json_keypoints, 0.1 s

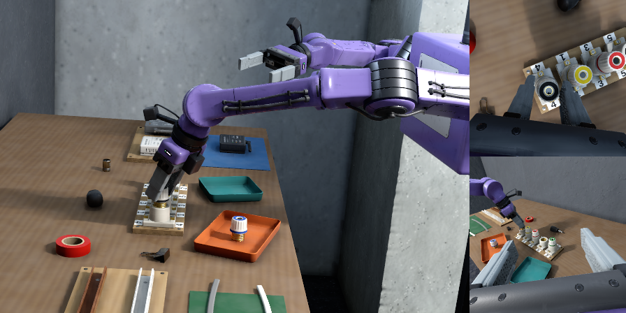R 474 -234 1065, 82 54 -16, 56 -82 13, 94. L 726 116 885, 33 -28 -90, -65 -76 -1, 38. Camera 864 1572 1412, -18 -94 -29, -98 17 7
{"right": {"points": [375.1, -299.4, 1084.0, 441.7, -187.6, 1057.2, 506.1, -280.5, 1071.8]}, "left": {"points": [686.4, 149.2, 993.1, 707.3, 93.7, 884.8, 745.2, 137.9, 885.2]}}

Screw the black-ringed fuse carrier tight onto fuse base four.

{"right": {"points": [374.9, -300.4, 1083.8, 441.5, -188.7, 1057.0, 505.8, -281.7, 1071.6]}, "left": {"points": [674.9, 124.1, 994.0, 720.7, 86.5, 885.6, 731.5, 143.8, 886.0]}}
